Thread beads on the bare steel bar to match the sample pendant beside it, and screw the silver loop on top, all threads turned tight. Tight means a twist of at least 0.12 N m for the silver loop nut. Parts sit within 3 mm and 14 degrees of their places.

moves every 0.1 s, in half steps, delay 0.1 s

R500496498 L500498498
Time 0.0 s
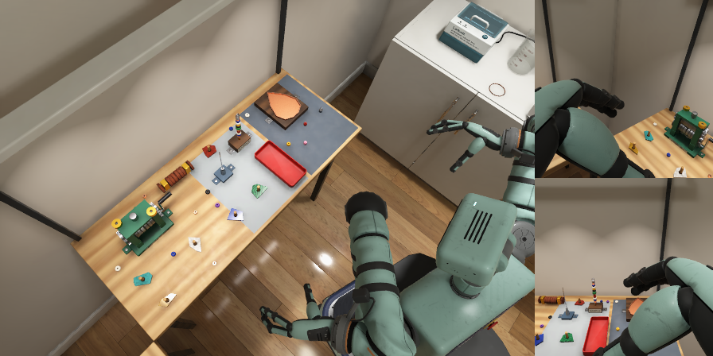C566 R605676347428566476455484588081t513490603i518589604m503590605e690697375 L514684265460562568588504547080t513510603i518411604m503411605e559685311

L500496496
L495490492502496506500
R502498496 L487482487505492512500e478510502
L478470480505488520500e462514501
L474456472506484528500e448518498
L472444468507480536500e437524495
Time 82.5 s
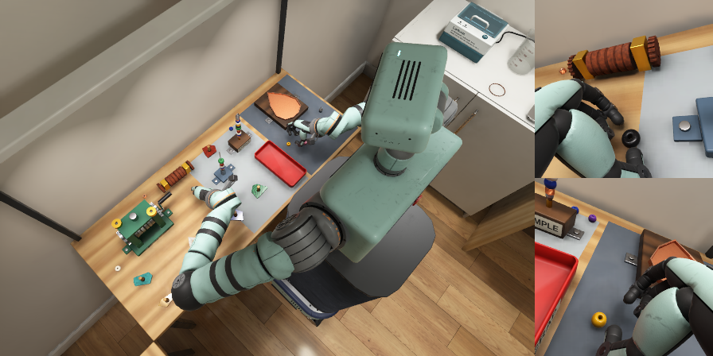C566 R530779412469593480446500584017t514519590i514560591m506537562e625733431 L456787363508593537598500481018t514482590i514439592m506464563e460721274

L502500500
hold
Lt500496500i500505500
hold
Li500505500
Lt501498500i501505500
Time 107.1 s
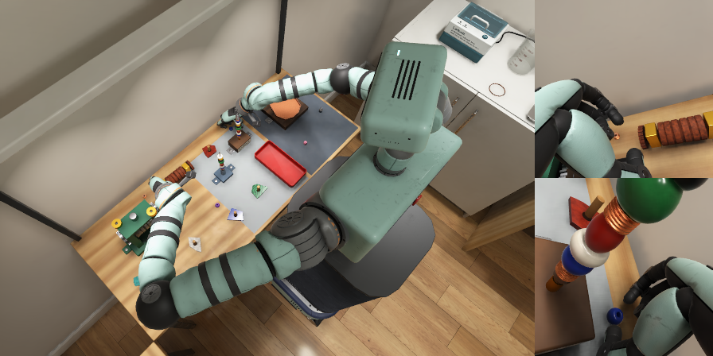C566 R473786427500600500400500499017t514519591i514560592m506537562e566720432 L430754355515593534592500461018t514482591i514439592m505464562e453684262

hold
R502498500
Rt500503500i500497500
Rt501505500i501495500
R502496500502500500500
Ri501495500
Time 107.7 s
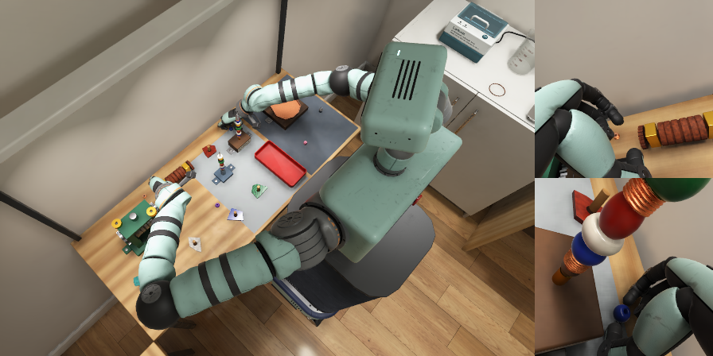C566 R473787427500600500400500499011t515523591i515556592m506537562e566720431 L430754355515593534592500461018t514482591i514439592m505464562e453684262

Rt500502500i500495500
Rt500502500i500495500
Rt500502500i501495500
R504498500t500503500i501495500
Rt500500499i500499499
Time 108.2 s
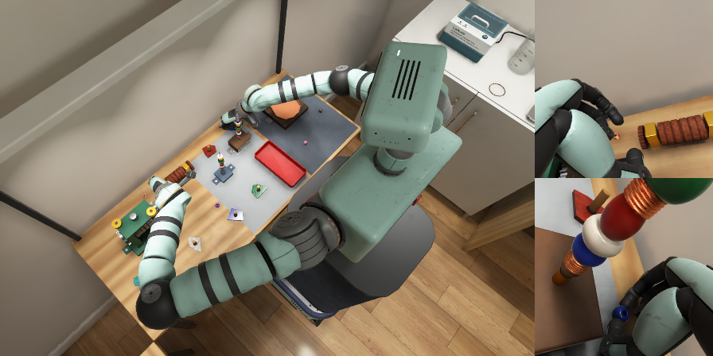C566 R473787427500600501400500499006t515525591i515550592m506537562e566720431 L430754355515593534592500461018t514482591i514439592m505464562e453684262

Rm500500499
Rm500500498
Rt500502499i500498499
Ri500498500m500500498
hold
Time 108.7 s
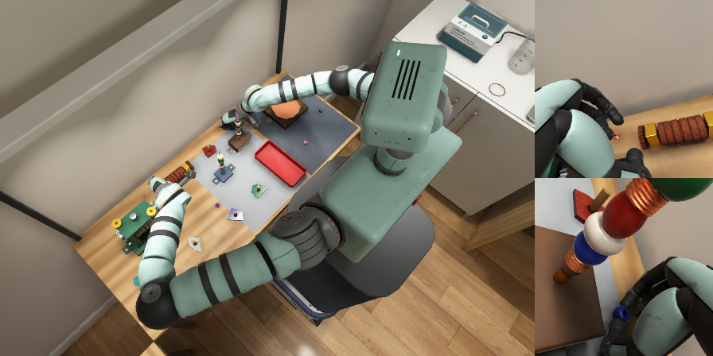C566 R473788427500600501400500499006t515525590i515550591m506537560e566720431 L430754355515593534592500461018t514482591i514439592m505464562e453684262

hold
R502476500500502500500
R502452500
R500426496500504500500
R497406492498508500500
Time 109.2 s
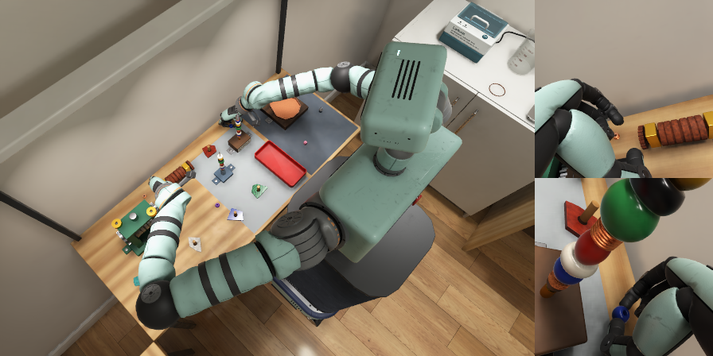C566 R473778427500600501400500501006t515525590i515550592m506537559e567717435 L430754355515593534592500461018t514482591i514439592m505464562e453684262

R493398486500512500500
R484400479500514500500e481454515
R476404472500518500500
R469408462500520500500
R460414453500522500500
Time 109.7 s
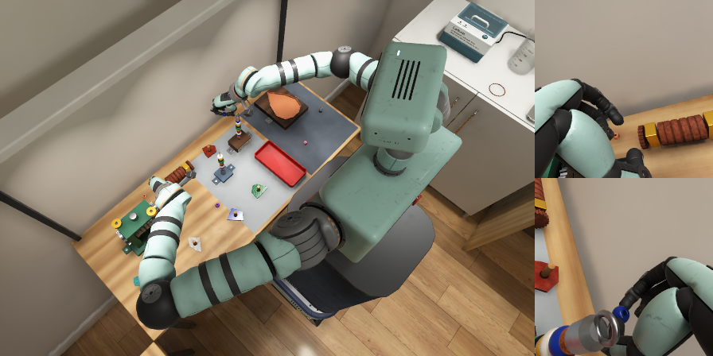C566 R467752420500600501401500516006t515525590i515550592m506537559e561705438 L430754355515593534592500461018t514482591i514439592m505464562e453684262

R460422447498526500500
R471434436498530500500
R490446425500532500500
R520468416500532502500
R546492414500530502500
